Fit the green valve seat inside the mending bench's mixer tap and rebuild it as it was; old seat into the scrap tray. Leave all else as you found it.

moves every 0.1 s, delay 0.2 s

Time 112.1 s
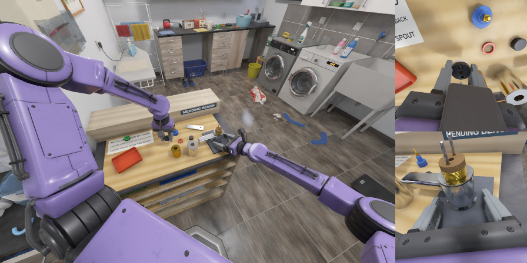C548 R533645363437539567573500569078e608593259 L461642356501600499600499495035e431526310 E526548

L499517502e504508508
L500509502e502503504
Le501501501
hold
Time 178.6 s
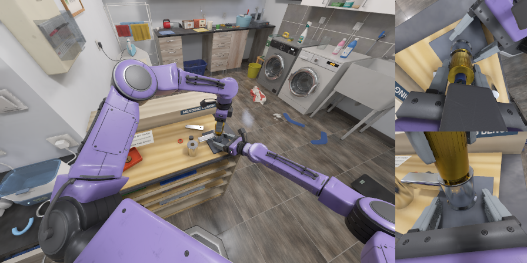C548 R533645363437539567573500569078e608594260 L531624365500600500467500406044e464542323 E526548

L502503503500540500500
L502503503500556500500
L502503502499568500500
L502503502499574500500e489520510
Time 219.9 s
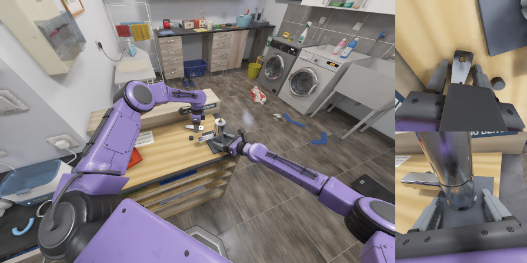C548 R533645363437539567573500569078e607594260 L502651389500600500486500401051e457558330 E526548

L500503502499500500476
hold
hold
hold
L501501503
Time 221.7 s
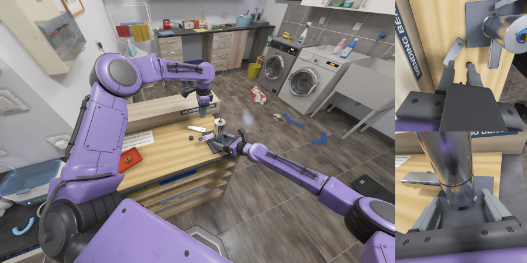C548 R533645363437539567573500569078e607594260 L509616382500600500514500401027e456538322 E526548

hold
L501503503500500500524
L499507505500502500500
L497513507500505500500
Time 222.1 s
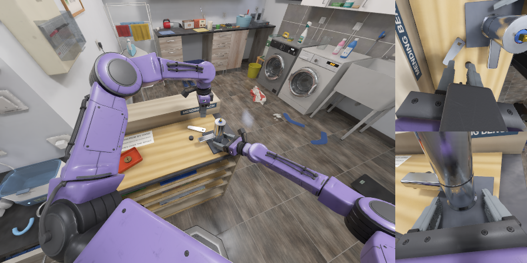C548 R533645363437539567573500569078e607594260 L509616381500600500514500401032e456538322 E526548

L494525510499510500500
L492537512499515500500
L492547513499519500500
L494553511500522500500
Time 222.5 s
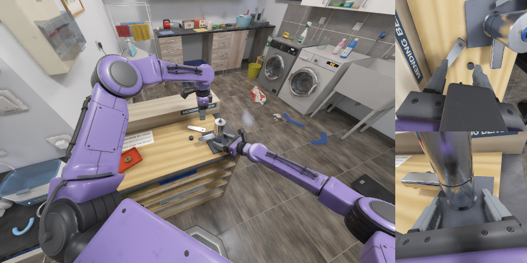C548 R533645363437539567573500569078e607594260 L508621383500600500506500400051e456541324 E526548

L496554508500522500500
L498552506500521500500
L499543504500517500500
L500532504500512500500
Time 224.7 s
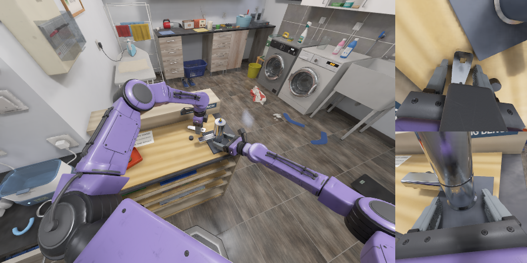C548 R533645363437539567573500569078e607594259 L505651385500600500471500404032e457557330 E526548

L501501503
L501496502499498501500
L501488502499495501500
L502472501499491500500e495484496
L504458500500487500500e492477493
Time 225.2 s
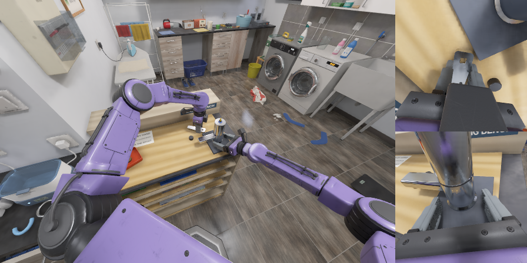C548 R533645363437539567573500569078e607594259 L505649385500600500473500404032e457556330 E526548

L507444497500484500500e494468489
L509437493500482501500e497464485
L513434489499481500500
L517434485499480500500
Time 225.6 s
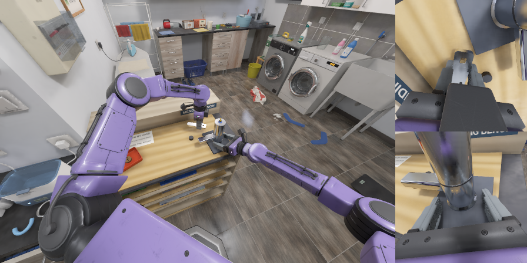C548 R533645363437539567573500569078e607594259 L507637384500600501485501401032e455548327 E526548

L522437480499479500500
L526440475499479501500
L532447469499480501500
L536455466499480501500
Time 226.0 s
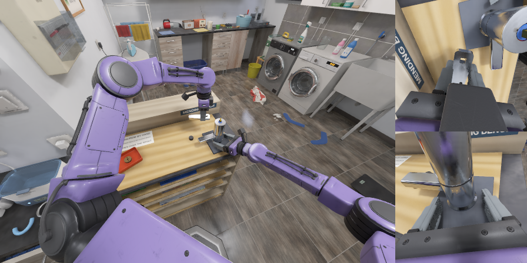C548 R533645363437539567573500569078e607594259 L512616379500600501507501400032e457536320 E526548

L535473466499480500500
L531491470499481500500
L521507480499485500500
L512515490499489500500
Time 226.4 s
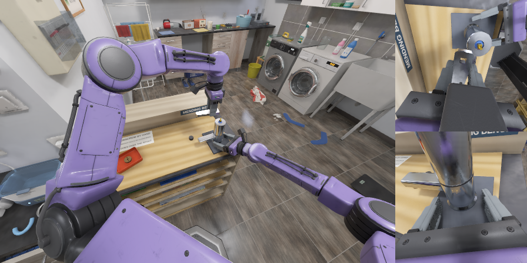C548 R533645363437539567573500569078e607594260 L523602367500600500531500405032e462528313 E526548

L506514498
hold
hold
L501503503500500500500
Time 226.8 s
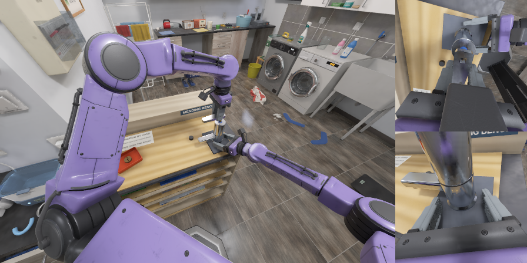C548 R533645363437539567573500569078e607594259 L526605363500600500540500408032e465527312 E526548

hold
hold
hold
hold
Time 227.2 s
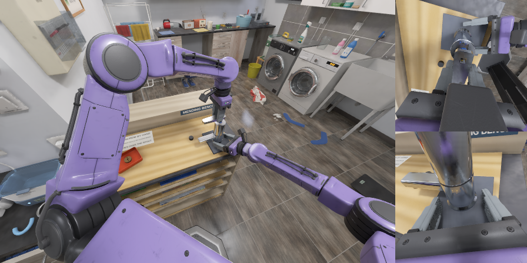C548 R533645363437539567573500569078e607594259 L526606363500600500540500408032e465527312 E526548

L501504504
L501506504
L500508503
L500509503
L500510503
L501510503
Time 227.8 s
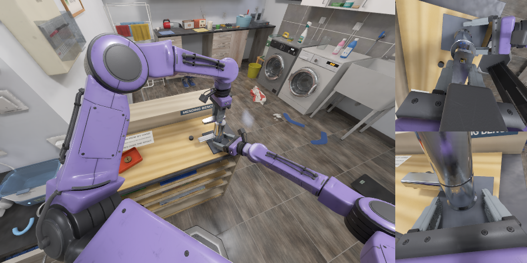C548 R533645363437539567573500569078e607594259 L526607363500600500540500408032e465528312 E526548

L501510503
L501510503
L501510503
L500510503
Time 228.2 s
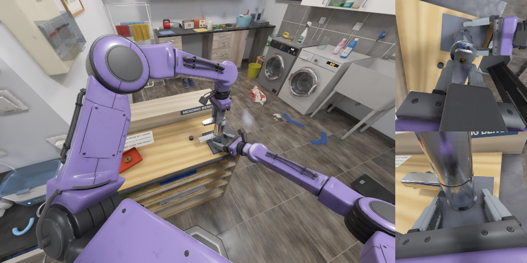C548 R533645363437539567573500569078e607594259 L526610363500600500540500408032e466528313 E526548

L500509503
L500509503
hold
L501505504
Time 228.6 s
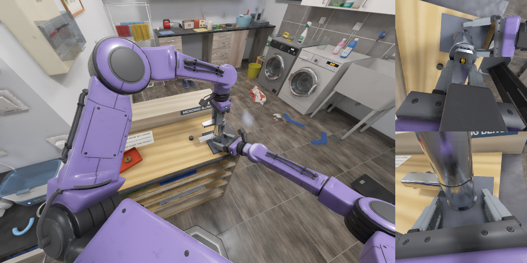C548 R533645363437539567573500569078e607594259 L526612363500600500540500408032e466529313 E526548

hold
hold
hold
L501503503500500500515
hold
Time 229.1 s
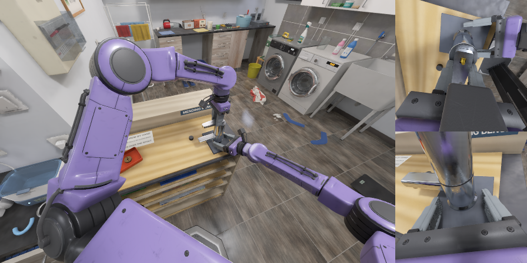C548 R533645363437539567573500569078e607594260 L526613363500600500540500408032e466529314 E526548

hold
hold
L501499503e498501502
L501492503
L499481504499495500500
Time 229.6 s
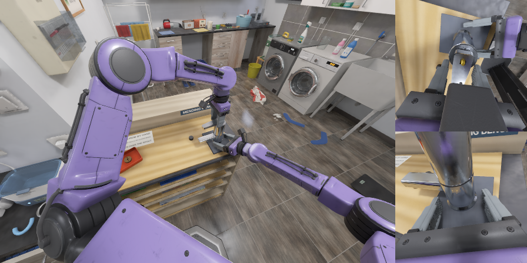C548 R533645363437539567573500569078e607594259 L526613363500600500540500408047e466529313 E526548

L495470505499488500500
L487464506499481500500
L478466507500476500500
L469476509500474500500
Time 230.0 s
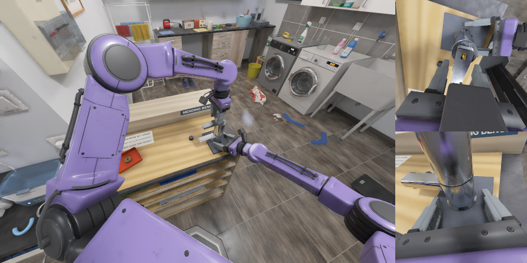C548 R533645363437539567573500569078e607594259 L524605364500600500548500412047e464527311 E526548

L461488510500474500500
L457502511499474501500
L457515511499474501500
L460526510499474501500
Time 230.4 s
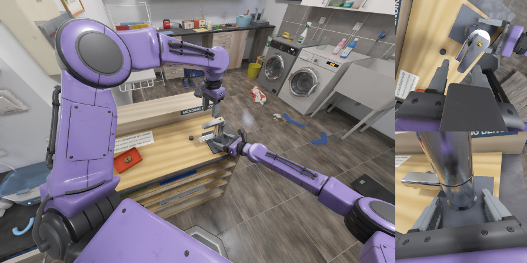C548 R533645363437539567573500569078e607594260 L512599366500600500573500432047e458521308 E526548

L465535509500474500500
L470540509500473500500e492503504
L475544508500473500500
L479547507499474500500
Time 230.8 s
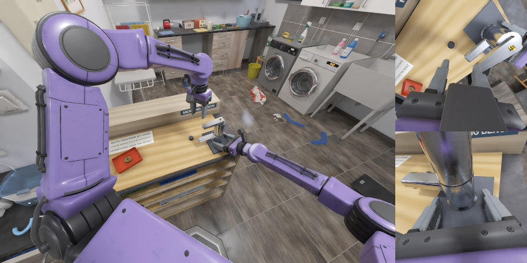C548 R533645363437539567573500569078e607594260 L502607367500600500588500452047e454521307 E526548

L484549506500474500500
L487551505500474500500
L490551505500474500500
L493552504500474500500
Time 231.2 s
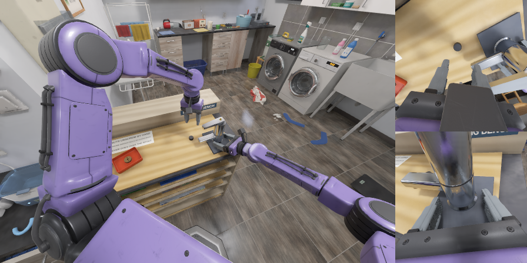C548 R533645363437539567573500569078e607594259 L495623369500600500598500482047e456523310 E526548

L495552504500474500500
L497547504500477500500
L499539503500482500500
L500528503500489500500
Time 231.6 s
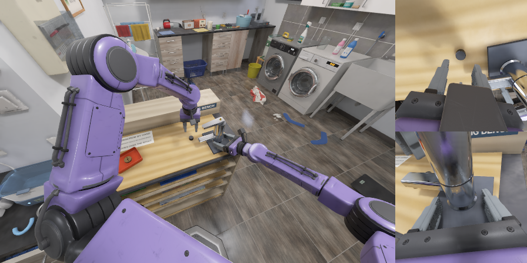C548 R533645363437539567573500569078e607594259 L494637369500600500600500507047e462529314 E526548

hold
hold
hold
hold
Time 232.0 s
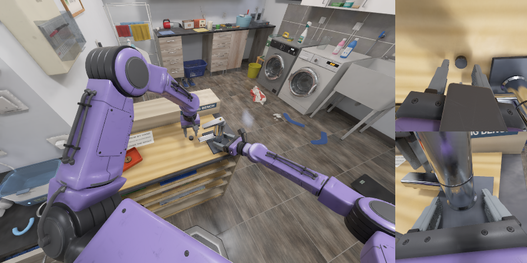C548 R533645363437539567573500569078e607594259 L493644369500600500599500516047e464532316 E526548

L501509502499500501497
L501516502
L501521502
L501522502500500500500
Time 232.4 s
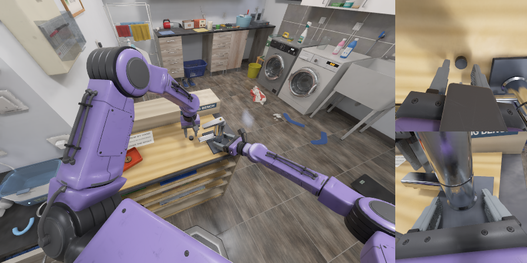C548 R533645363437539567573500569078e607594260 L494645369500600500599500516044e465533317 E526548

L501517502
hold
hold
hold
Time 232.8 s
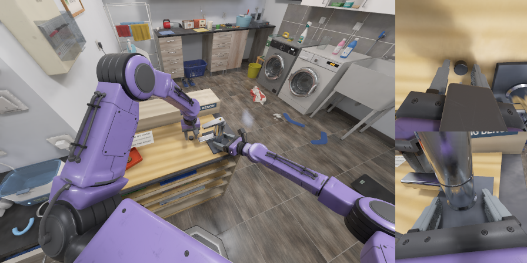C548 R533645363437539567573500569078e607594259 L494650369500600500599500517044e466535318 E526548

hold
L501502503499500500476
hold
hold
hold
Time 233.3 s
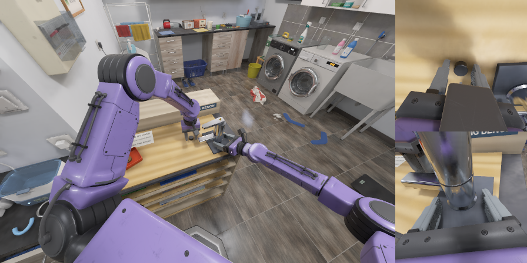C548 R533645363437539567573500569078e607594260 L494650369500600500599500516026e466536318 E526548

L500498503500498500500
L501492503500495500500
L501481503500489500500
L503469502500483500500
L505459502500478500500
